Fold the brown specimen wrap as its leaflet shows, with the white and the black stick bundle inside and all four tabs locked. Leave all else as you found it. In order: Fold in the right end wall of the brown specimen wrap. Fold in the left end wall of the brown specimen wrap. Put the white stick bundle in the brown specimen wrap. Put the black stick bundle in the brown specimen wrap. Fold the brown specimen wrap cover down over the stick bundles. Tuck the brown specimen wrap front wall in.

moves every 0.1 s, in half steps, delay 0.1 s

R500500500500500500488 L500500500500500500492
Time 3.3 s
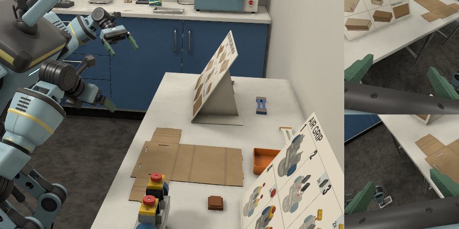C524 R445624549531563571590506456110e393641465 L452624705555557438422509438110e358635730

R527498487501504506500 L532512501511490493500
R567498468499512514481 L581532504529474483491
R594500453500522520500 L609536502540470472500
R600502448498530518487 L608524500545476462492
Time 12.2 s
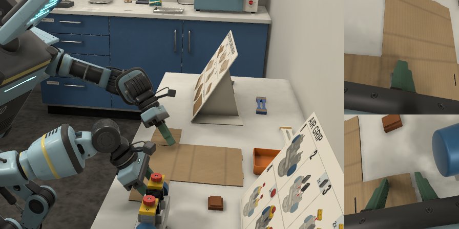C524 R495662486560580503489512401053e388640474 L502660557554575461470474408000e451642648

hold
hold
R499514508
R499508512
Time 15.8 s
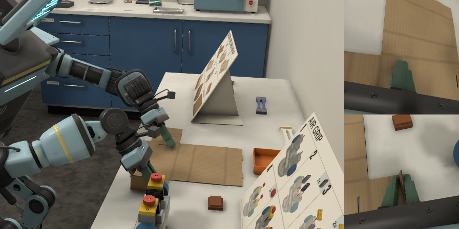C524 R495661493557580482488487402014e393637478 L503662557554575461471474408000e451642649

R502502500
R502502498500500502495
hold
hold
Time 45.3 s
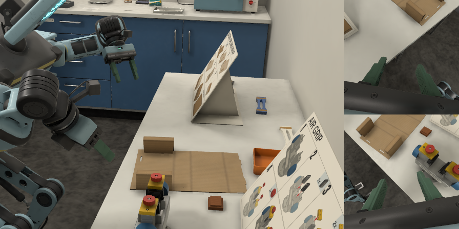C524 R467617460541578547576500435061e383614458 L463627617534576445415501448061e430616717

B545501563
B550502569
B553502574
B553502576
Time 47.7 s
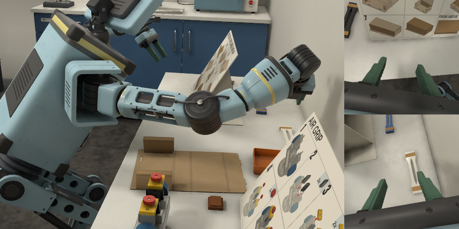C524 R594628570504579562600500493061e523617519 L491627692560577476462501407061e406616752

R537570513
R523544508
R508514501
hold
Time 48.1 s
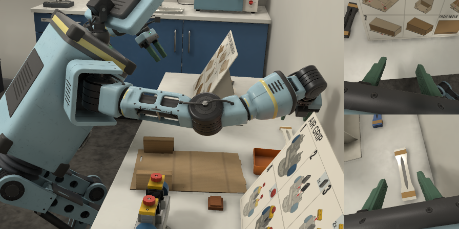C524 R602642572505578562600500493061e526620525 L491627692560577476462501407061e406616752

hold
hold
hold
R504538520500500500496
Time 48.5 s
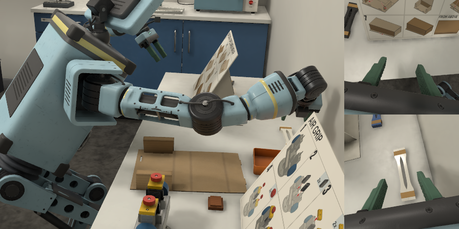C524 R602642572505579562600500492061e526620525 L491627692560577476462501407061e406616752

R506574538500500500492
R506580542
R505566534500502500493
R502552526
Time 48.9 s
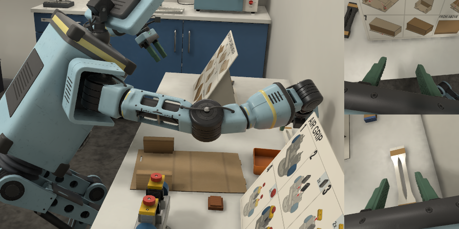C524 R603655579505578562600500492047e526626528 L491627692560577476462501407061e405616752

R502540520
R501522512
hold
hold
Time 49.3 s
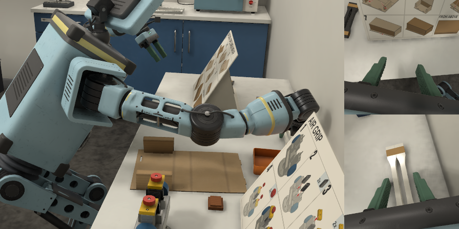C524 R603663583505579562600500492046e526630530 L491627692560577476462501407061e406616752

hold
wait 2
R500500500500500500460
R500500500500500500460
R500500500500500500461
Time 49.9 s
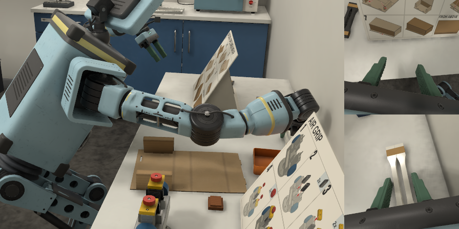C524 R603663583505579562600500492032e526630529 L491627692560577476462501407061e406616752

hold
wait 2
R500478500 L537506527499500506500
R500452498 L572512556497500510500
R500424496 L586518564497500508500
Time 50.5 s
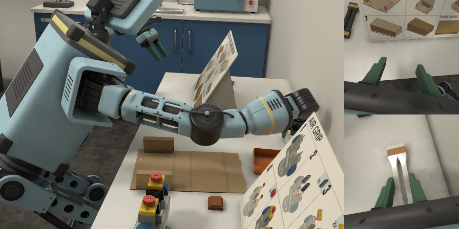C524 R603661583505578562600500492029e526630530 L494628694559577476463500407061e407617752

R493410495500498502500 L587522566498496504500
R468428497498496504500 L585524568500494500500
R438460502497496506500 L585524568502492496500e537508490
R417472496497494508500 L587524568504492496500e543504488
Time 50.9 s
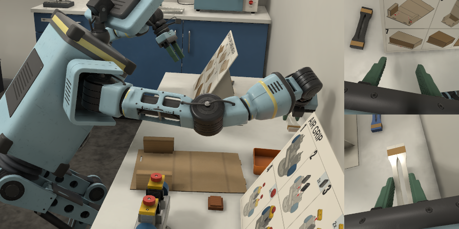C524 R600644582504579561600501493029e527623528 L513632708556579475464496407061e418620750

R405468489497490508500 L587522568504492498500
R396464486499488508500 L587524568504492500500
R392462486499486508500 L582522565504494500500
R388462486499486508500 L580522563504494498500
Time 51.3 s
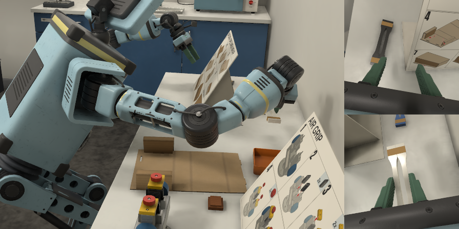C524 R583639581498581559600505497029e520625513 L530636721557579479469498405061e429621746

R386460489499488506500 L572520558504492498500
R385462495497488506500 L544512536
R386464503497490508500 L515502513
R387468519497494508500
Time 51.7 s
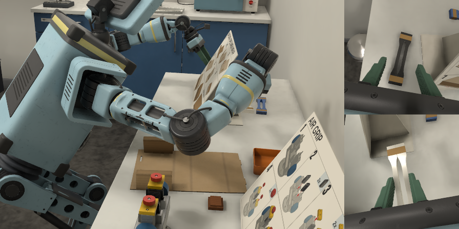C524 R556629578488582557599510507029e513624502 L546641734558579483473500404061e441621740

R393474534495500507500e489482485
R407480559494510505500
R423486580496520504500
R445496598498526500500
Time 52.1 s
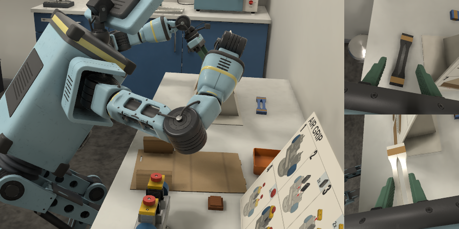C524 R533623585486583554599514505029e511621499 L547641734559579484473500404061e441621740

R462504608502532496500
R472510611505534489500
R476514611507534485500 L500500500
R476518609510534481500
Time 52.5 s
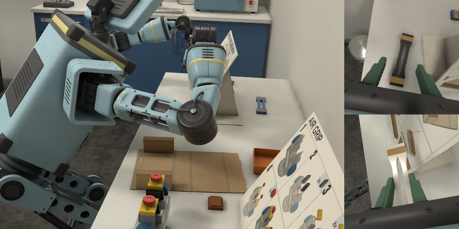C524 R523624608501583555598510482029e520620512 L547641734559579484473500404061e441621740

R477520597514530479500
R485512558511518485500e517494549
R494502519505506493500
hold
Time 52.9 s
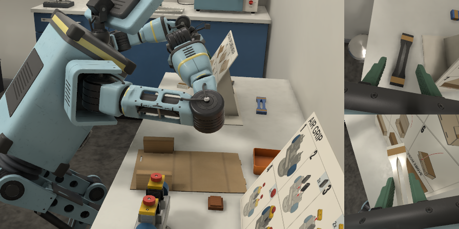C524 R518627626522578559593501464029e527619528 L547641734559579484473500404061e441621740

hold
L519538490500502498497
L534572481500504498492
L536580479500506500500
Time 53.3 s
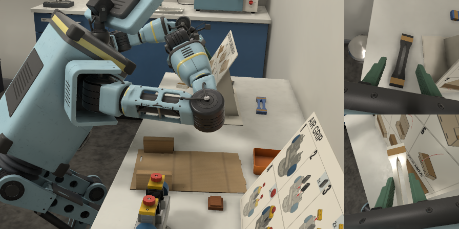C524 R518627627524576560593500463029e527619528 L548644733559579484473500404057e442623740

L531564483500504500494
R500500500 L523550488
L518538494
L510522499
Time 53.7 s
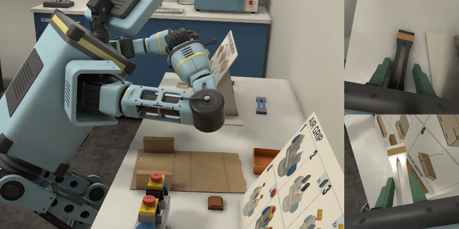C524 R518627627524577560593500463029e527619528 L555659729559579482470500405047e447629735

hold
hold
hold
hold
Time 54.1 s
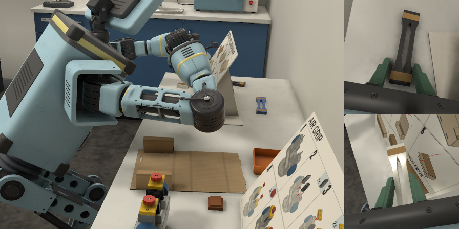C524 R518627627524577560593500463029e527619528 L556661729559579482470500405047e448630734

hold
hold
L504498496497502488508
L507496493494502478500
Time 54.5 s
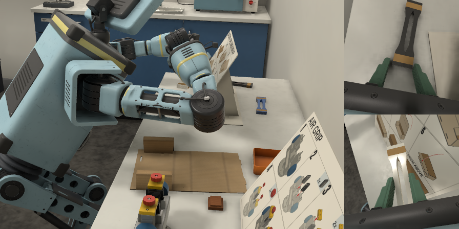C524 R518627627524577560593500463029e527619528 L556661729559579482470500405047e448630734

L514498495492502479500
L518498496494500482500
L512502495497500490500
hold
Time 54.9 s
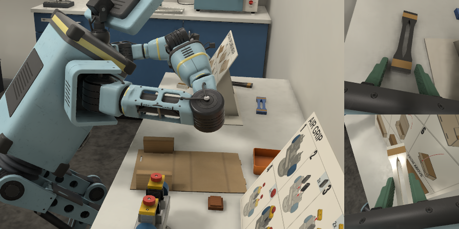C524 R518627627524577560593500463029e527619528 L559661728570568478469500405055e444634736

L500500500
L500500500500500500460
L500500500500500500460
L500500500500500500460
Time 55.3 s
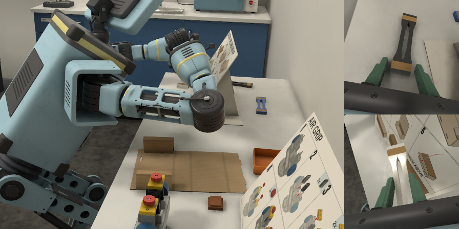C524 R518627627524577560593500463029e527619528 L560661728571567477469500405055e444635736

L500500500500500500490
L496500502500500500490
L477500508500500500490
L451498517
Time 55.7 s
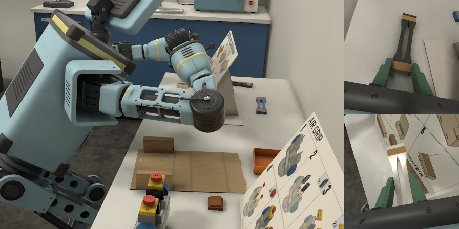C524 R518627627524577560593500463029e527619528 L559661728571567477469500405039e444635736

L428498527
L417498532
L424498527
L442498520500500500513
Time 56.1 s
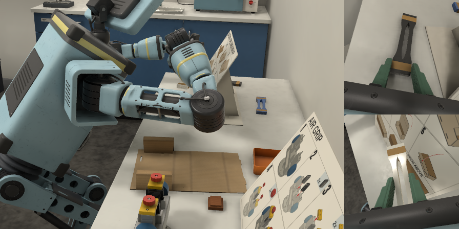C524 R518627627524576560593500463029e527619528 L547661732571567478469500405039e430636743

L469500511
hold
hold
L504500498
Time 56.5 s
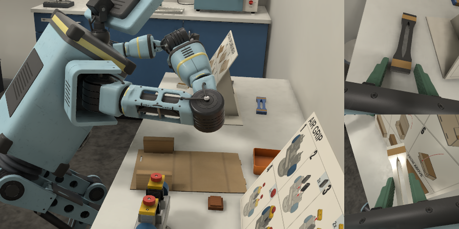C524 R518627627524577560593500463029e527619528 L537661736571567478469501405052e422636746

L523498492501502508500
L547498486503500514500e566482480
L562500478506500518500e584474470
L564504478506500518500
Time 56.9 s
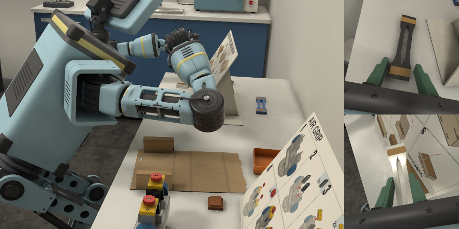C524 R518627627524577560593500463029e527619528 L541660735568570477469500405052e429634744

L553504483505500514500
L537504488505500510500
L520502494
hold
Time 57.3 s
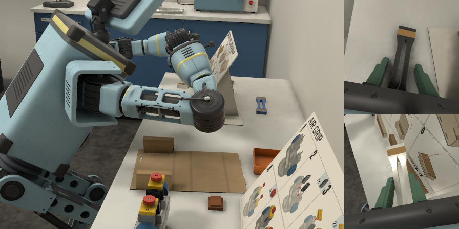C524 R518627627524577560593500463029e527619528 L553661731560578480469500405052e445630736

hold
L500500500
L502500500500500500494
L504500500
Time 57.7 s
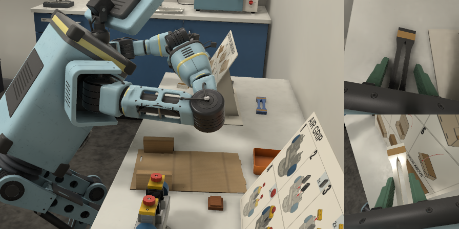C524 R518627627524577560593500463029e527619528 L555661730559579481469500405052e446630736

L504500500
hold
L502500498
L502500498500500500460
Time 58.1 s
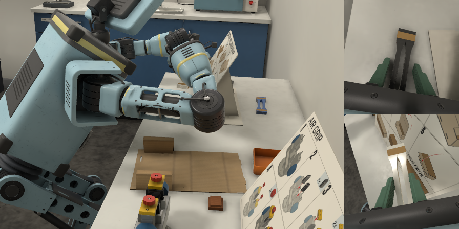C524 R518627627524577560593500463029e527619528 L555661730559579481469500405046e447630735

L500500500500500500460
L500500500500500500468
hold
L500500500
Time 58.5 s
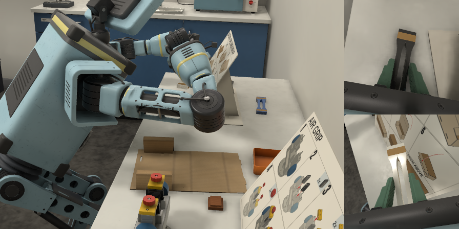C524 R518627627524577560593500463029e527619528 L556661730559579481469500405029e447629735

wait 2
R520488482492480501500 L496478500
R541478462484458500500 L492452503
R538470438487448493500 L482422506
R527468421495444488500 L469406509
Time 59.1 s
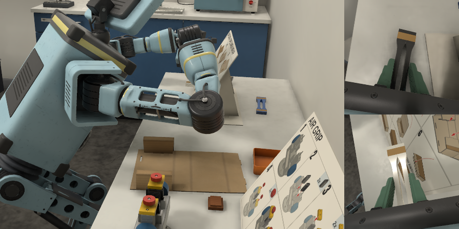C524 R524624622513581557598497483029e525618524 L554654730559579481469500405029e447627736

R518464412501444492500 L439410514
R515460408504442498500 L413424514502502500500
R515452408503436508500 L402436503504506500500
R514448410501436516500 L402440483504510500500
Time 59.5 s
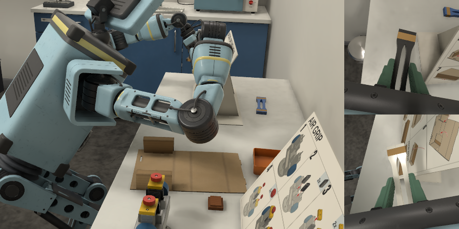C524 R528616602490580559596493526029e519619511 L539636733559579482468502405029e437620742

R507466443499458512500 L411446454502516498500
R500490482498486504500 L423456425500520498500
L442470399500524500500
L465482383500528500500
